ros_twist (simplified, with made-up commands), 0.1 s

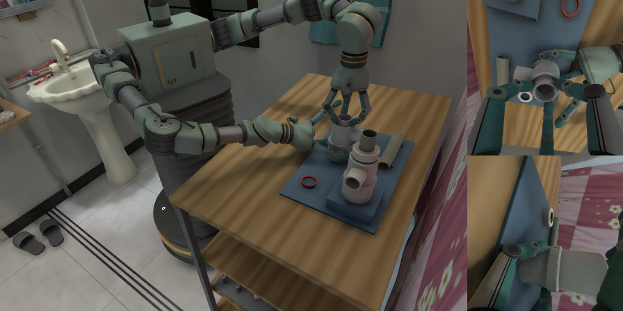R 571 276 843, 42 86 -30, 60 -1 80, 111, tips 0 -5 143, 96 55 128, -65 39 148. L 603 260 946, 1 -1 -100, -44 -90 0, 42, tips 0 27 146, 22 -19 146, -30 -10 146. Base. Camera 1053 -327 1399, -69 36 -63, 53 84 -10

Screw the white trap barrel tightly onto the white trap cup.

right_twist: {linear: {x: 0.000, y: 0.000, z: 0.000}, angular: {x: 0.00, y: 0.00, z: 0.00}}
right_gripper: {position: 0.096}
right_thumb: {thumb_x: 0.000, thumb_y: 0.000, thumb_z: 0.000}
right_index: {index_x: 0.000, index_y: 0.000, index_z: 0.000}
right_middle: {middle_x: 0.000, middle_y: 0.000, middle_z: 0.000}
left_twist: {linear: {x: 0.017, y: 0.040, z: 0.083}, angular: {x: 0.00, y: -0.03, z: 0.93}}
left_gripper: {position: 0.069}
left_thumb: {thumb_x: 0.000, thumb_y: 0.126, thumb_z: 0.001}
left_index: {index_x: 0.085, index_y: -0.029, index_z: 0.005}
left_middle: {middle_x: -0.062, middle_y: -0.065, middle_z: 0.000}
cmd_vel: {linear: {x: 0.000, y: 0.000}, angular: {z: 0.00}}
